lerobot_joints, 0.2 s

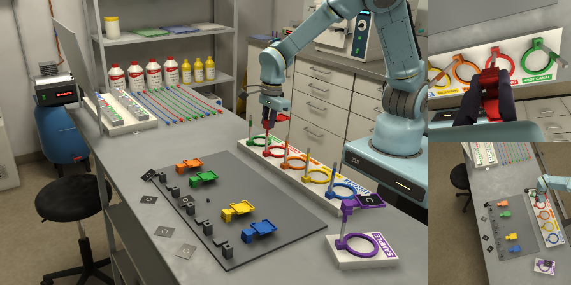R joints -13 32 -53 120 33 50 97, 458 -190 150, 14 1 -99, 1 -100 -1, 23. Torso joints 579. Base. Camera 1141 680 612, -45 -78 -44, -87 50 -1
{"j1.pos": -12.9, "j2.pos": 31.6, "j3.pos": -52.8, "j4.pos": 119.8, "j5.pos": 33.0, "j6.pos": 49.9, "j7.pos": 97.1, "grip.pos": 32, "t1.pos": 579.3, "forward.pos": 0.0, "left.pos": 0.0, "turn_left.pos": 0.0}

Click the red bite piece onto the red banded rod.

{"j1.pos": -13.3, "j2.pos": 31.7, "j3.pos": -52.9, "j4.pos": 120.0, "j5.pos": 33.2, "j6.pos": 49.3, "j7.pos": 97.3, "grip.pos": 53, "t1.pos": 579.3, "forward.pos": 0.0, "left.pos": 0.0, "turn_left.pos": 0.0}
